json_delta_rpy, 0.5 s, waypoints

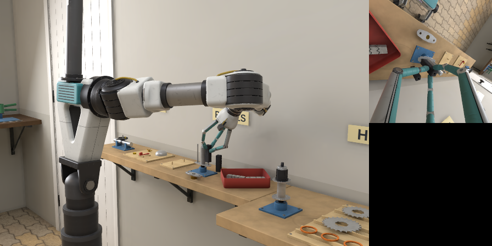R 490 -175 113, 7 61 -79, 10 78 61, 16, tips 0 -11 199, 13 7 199, -15 8 199. Camera -689 -1216 469, 70 70 -16, 71 -71 0

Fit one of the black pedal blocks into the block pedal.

{"arm": {"position": {"x": -0.8, "y": -0.5, "z": -12.1}, "rotation": {"roll": 0.0, "pitch": -0.1, "yaw": -0.1}, "grip": 0.12, "thumb": {"thumb_x": 0.0, "thumb_y": -3.6, "thumb_z": 0.1}, "index": {"index_x": 2.8, "index_y": 1.4, "index_z": 0.2}, "middle": {"middle_x": -2.7, "middle_y": 1.4, "middle_z": 0.2}}}
